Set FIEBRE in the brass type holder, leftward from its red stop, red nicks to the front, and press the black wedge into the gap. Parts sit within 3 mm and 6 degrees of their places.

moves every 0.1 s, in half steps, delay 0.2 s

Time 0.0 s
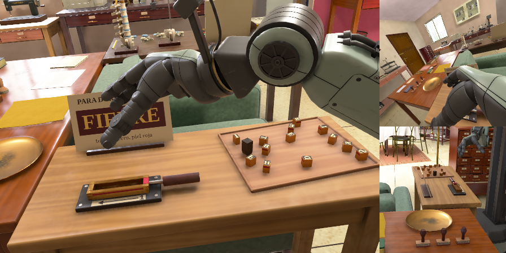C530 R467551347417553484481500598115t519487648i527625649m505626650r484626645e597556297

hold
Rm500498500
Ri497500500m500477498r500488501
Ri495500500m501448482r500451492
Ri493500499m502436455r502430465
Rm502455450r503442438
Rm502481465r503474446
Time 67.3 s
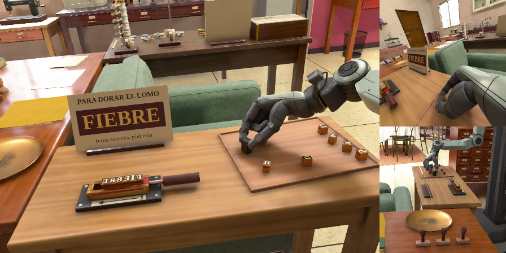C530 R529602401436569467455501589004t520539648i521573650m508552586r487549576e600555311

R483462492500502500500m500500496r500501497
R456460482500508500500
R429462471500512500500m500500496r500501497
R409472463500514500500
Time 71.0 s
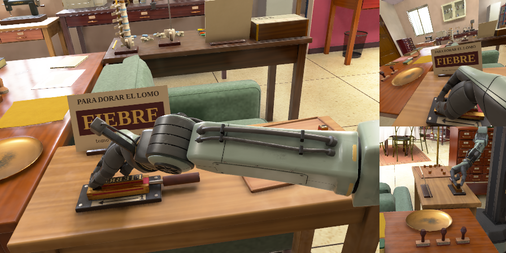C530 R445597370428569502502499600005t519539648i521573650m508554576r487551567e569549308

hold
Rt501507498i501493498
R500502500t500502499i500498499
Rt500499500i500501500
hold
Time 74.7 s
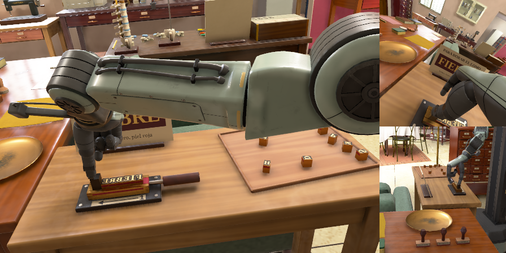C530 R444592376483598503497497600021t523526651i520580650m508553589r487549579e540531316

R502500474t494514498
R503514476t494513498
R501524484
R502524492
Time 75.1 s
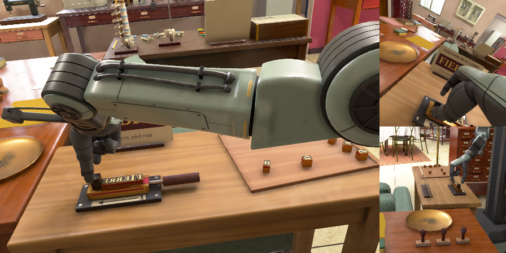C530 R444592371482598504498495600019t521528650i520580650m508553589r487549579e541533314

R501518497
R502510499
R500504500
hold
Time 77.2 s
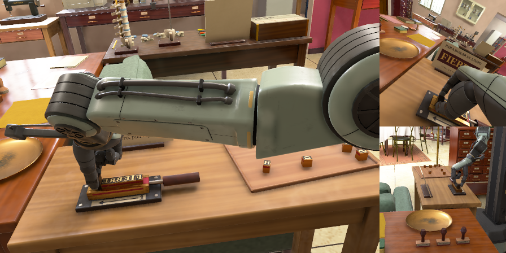C530 R444597370482598504498496600005t519538649i522572650m508553582r487549574e541533313

R500496500m500500497r500501497
Rm500500497r500501497
hold
Rm500501498r500501498
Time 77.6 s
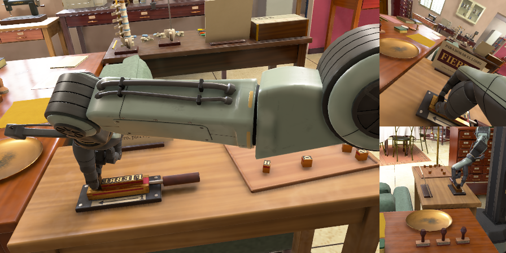C530 R444597370483598504498496600005t519538649i521572650m508553579r487550571e541533313

hold
Rt501508498i501492498
R501498502t500503499i500497499m500499500r500500501
R501500502t500499500i500501500m500499501
hold
R502500499i500501500
R502500499t500499500i500501500
R502496499t500498500i499503500
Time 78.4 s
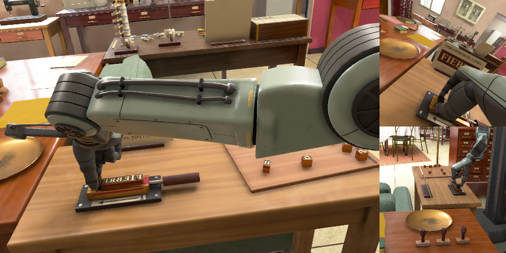C530 R444597370482598504498495600008t519536649i521573650m508553577r487551568e541533313

R500488500t500494500i499507500m500500502r500498503
R500480500t501492500i499510500m500500505r500499506
R502468499t501490500i499511500m500499505r500499507
R503456498499502503500t500490500i499511500m500497506r500499507
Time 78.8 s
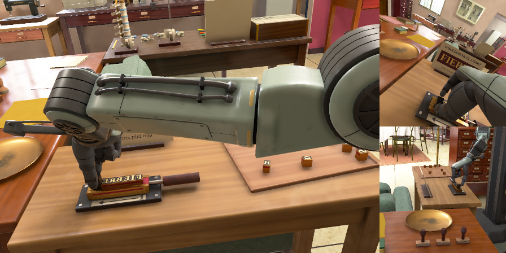C530 R444596370482598504498495600012t519534649i521576650m508553578r487550569e542533313

R508448494498502508500t500490500i500511500m500498505r500499505
R515444490499504513500t500489500i500511500m499501506
R526450482499506523500t500490500i500510500
R532458473497508531500m500501503r500500501
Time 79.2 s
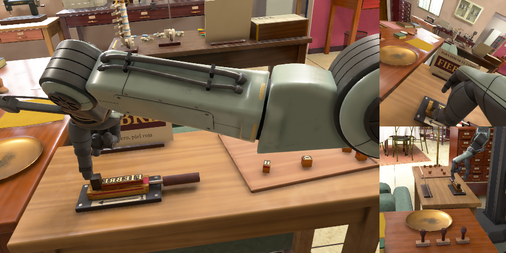C530 R445586369479598504499496600030t519522649i520591650m508551585r487549578e544535312

R539468468499510537500
R542476466500510542500
R546490464499510544500
R546502464500512546500
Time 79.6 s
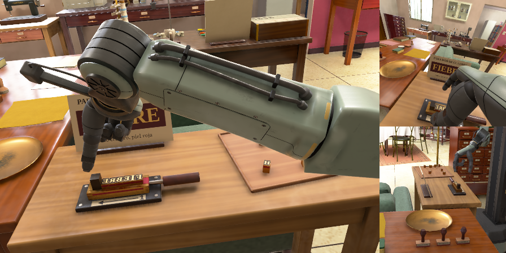C530 R451576364459591505505497600045t519512649i520600650m508552589r487549580e558544307

R542506466500510542500
R533506470501508536500
R521506481501506523500
R510506490501502512500
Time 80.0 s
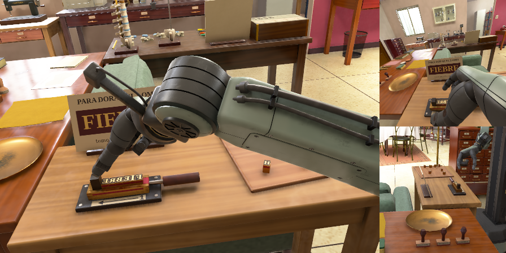C530 R460574356430571510514501599045t519512649i520601650m508552589r487549580e579553301

R504502495501500504500
hold
hold
hold
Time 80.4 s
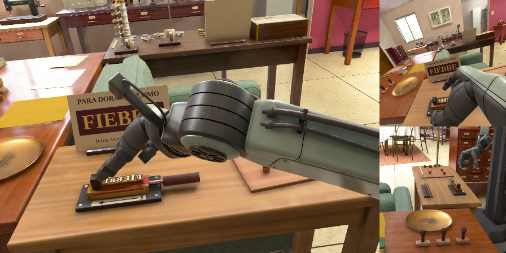C530 R462575354425565512516501599045t519512649i520601650m508552589r487549580e586555298

hold
hold
hold
hold
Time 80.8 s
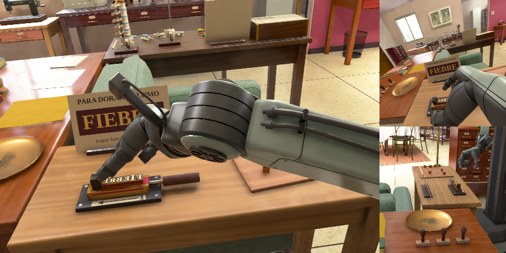C530 R462575354425565512516501599045t519512649i520601650m508552589r487549580e586555298

R500500500
hold
hold
hold
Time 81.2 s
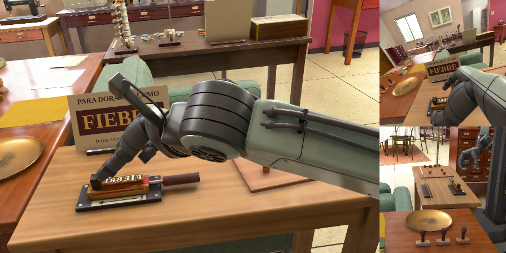C530 R462575354425565512516501599045t519512649i520601650m508552589r487549580e586555298

done
